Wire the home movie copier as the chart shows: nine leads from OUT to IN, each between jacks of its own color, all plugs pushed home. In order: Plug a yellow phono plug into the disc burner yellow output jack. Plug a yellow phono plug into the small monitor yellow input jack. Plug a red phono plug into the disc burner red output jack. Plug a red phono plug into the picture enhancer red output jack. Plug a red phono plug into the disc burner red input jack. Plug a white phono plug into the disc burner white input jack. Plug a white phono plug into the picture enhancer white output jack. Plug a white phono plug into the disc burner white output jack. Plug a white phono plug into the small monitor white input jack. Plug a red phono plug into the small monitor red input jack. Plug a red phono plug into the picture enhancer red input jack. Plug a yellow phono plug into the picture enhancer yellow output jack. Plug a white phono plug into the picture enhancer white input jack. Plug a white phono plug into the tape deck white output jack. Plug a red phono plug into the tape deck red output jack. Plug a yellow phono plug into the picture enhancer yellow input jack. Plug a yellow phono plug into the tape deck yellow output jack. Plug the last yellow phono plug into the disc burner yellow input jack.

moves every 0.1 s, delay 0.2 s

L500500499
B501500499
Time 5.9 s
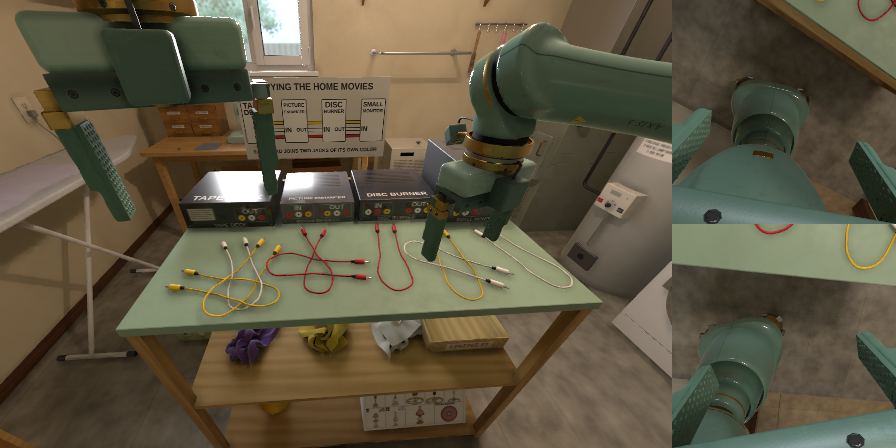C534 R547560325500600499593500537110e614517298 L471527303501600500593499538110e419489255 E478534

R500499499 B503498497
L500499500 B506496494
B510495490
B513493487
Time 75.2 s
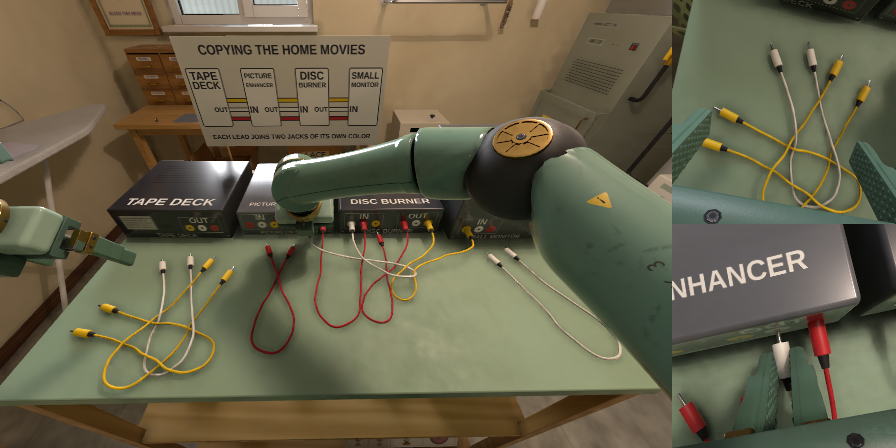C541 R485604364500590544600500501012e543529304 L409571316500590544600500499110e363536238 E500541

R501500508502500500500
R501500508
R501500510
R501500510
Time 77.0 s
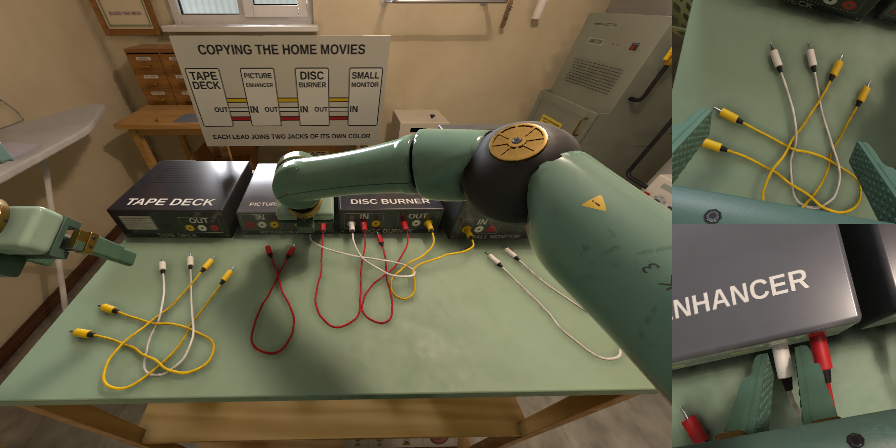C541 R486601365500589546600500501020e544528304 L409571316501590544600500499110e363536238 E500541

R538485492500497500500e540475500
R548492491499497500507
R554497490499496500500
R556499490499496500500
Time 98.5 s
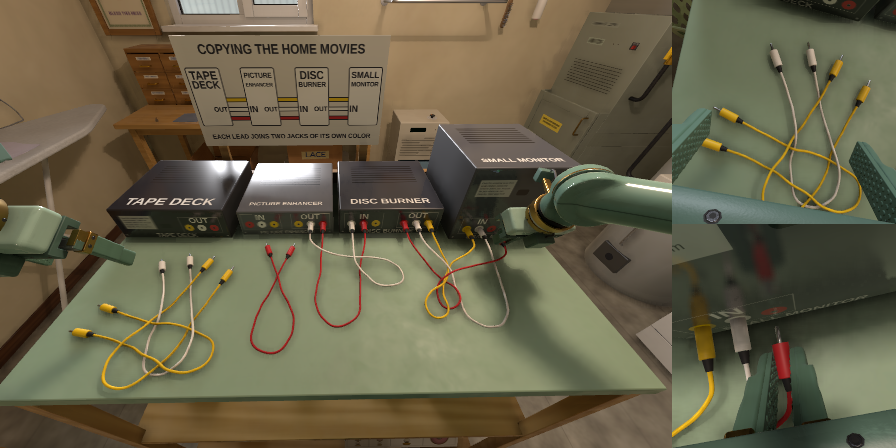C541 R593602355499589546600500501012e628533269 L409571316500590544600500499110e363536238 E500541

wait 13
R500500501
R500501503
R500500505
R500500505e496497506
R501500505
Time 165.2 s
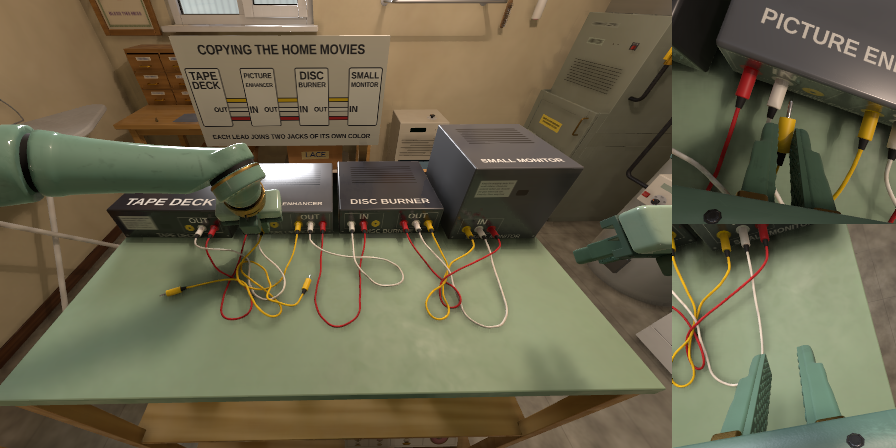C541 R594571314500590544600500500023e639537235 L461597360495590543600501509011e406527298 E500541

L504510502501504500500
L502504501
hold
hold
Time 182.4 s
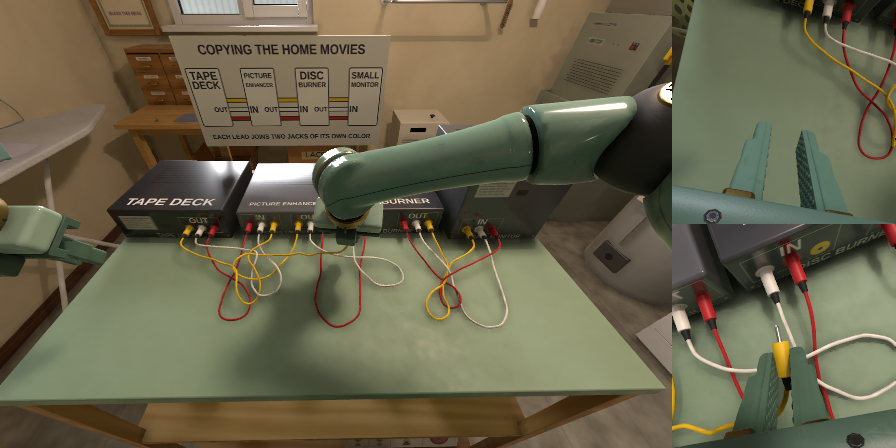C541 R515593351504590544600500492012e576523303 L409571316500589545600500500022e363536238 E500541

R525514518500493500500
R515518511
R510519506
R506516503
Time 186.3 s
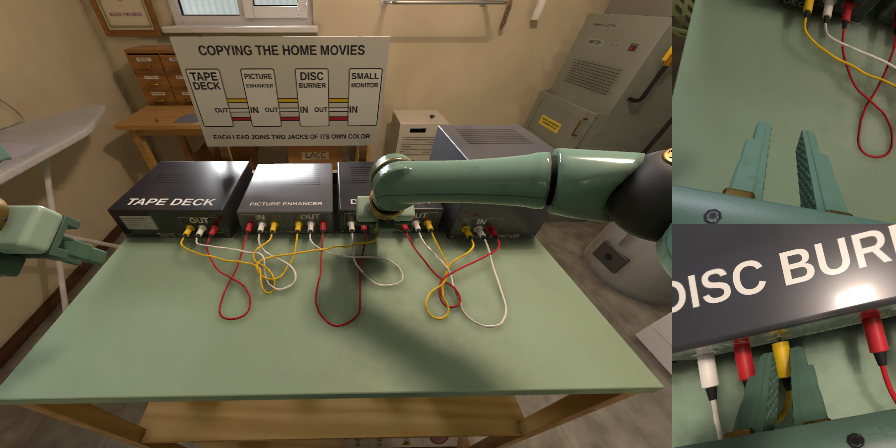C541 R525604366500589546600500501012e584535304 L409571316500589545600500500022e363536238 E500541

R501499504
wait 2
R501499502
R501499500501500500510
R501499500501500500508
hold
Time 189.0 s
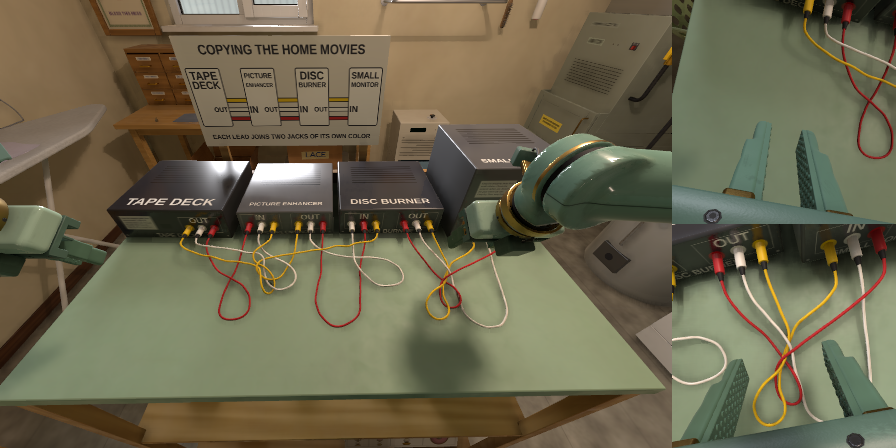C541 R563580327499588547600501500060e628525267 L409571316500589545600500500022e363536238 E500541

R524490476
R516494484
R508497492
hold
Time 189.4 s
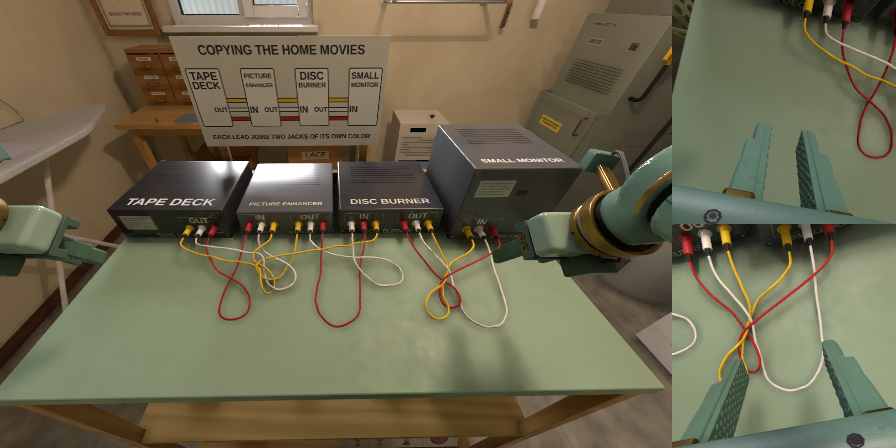C541 R574575316499588547600501500060e635529252 L409571316500589545600500500022e363536238 E500541

hold
hold
hold
hold
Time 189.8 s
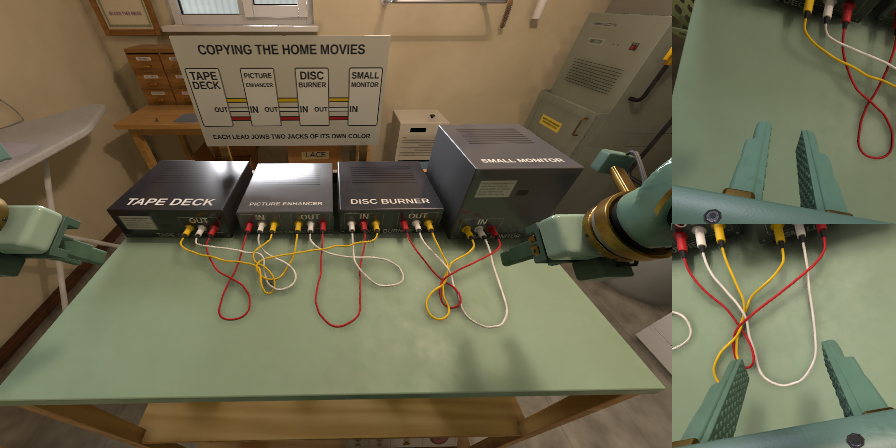C541 R574575316500588547600500500060e635529251 L409571316500589545600500500022e363536238 E500541

hold
hold
hold
hold
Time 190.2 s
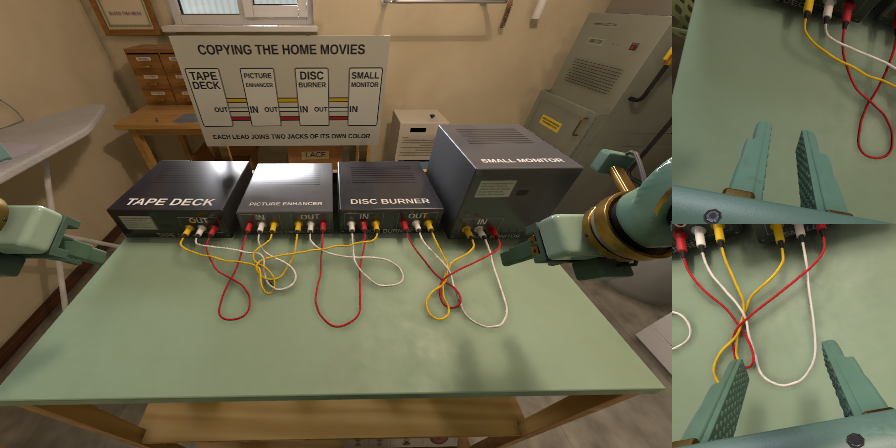C541 R574575316500588547600500500060e635529251 L409571316500589545600500500022e363536238 E500541

hold
hold
hold
hold
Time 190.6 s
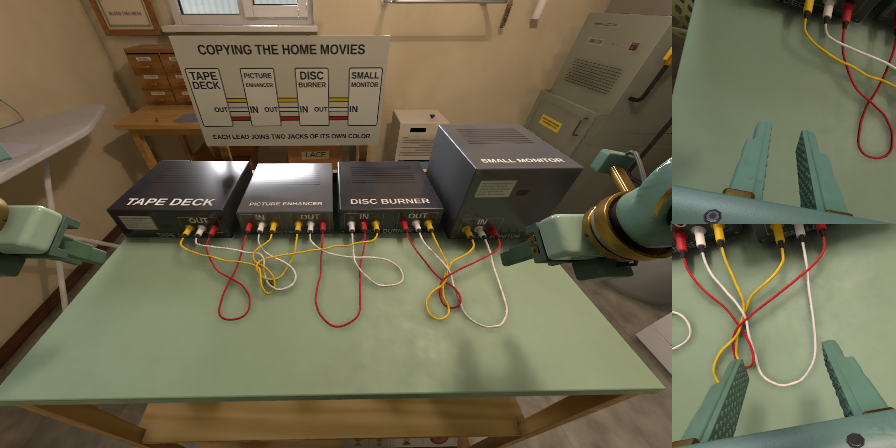C541 R574575316500588547600500500060e635529251 L409571316500589545600500500022e363536238 E500541

done
